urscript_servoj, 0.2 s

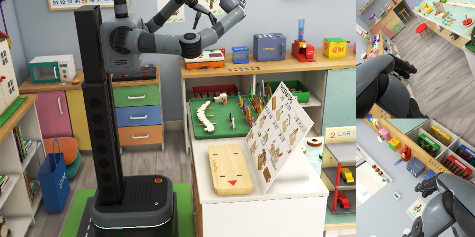R joints 77 35 -52 75 -55 28 -57, 637 165 559, 15 84 52, 33 45 -83, 96, tips 17 -13 122, 29 106 123, 6 107 125, -13 41 66. L joints 4 67 27 132 70 -97 30, 467 387 358, 0 0 -100, -100 0 0, 96, tips 17 13 122, 29 -106 123, 6 -107 125, -18 -107 121. Torso joints 635. Base. Camera 343 -1961 814, -2 92 -40, 100 0 -6
servoj([1.3467, 0.6195, -0.9043, 1.3105, -0.9548, 0.4955, -0.9863]) # right
rq_move(0) # right
set_thumb([0.017, -0.013, 0.122]) # right
set_index([0.029, 0.106, 0.123]) # right
set_middle([0.006, 0.107, 0.125]) # right
set_ring([-0.013, 0.041, 0.066]) # right
servoj([0.0642, 1.1695, 0.4753, 2.2992, 1.2172, -1.6893, 0.5185]) # left
rq_move(0) # left
set_thumb([0.017, 0.013, 0.122]) # left
set_index([0.029, -0.106, 0.123]) # left
set_middle([0.006, -0.107, 0.125]) # left
set_ring([-0.018, -0.107, 0.121]) # left
set_torso([0.635])
set_base([0.000, 0.000, 0.0000])

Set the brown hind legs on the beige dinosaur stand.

servoj([1.1955, 0.5772, -0.8266, 1.3142, -0.6813, 0.1835, -0.6777]) # right
set_index([0.029, 0.106, 0.124]) # right
servoj([0.0642, 1.1697, 0.4740, 2.2988, 1.2168, -1.6887, 0.5186]) # left
set_base([0.000, 0.000, 0.0001])
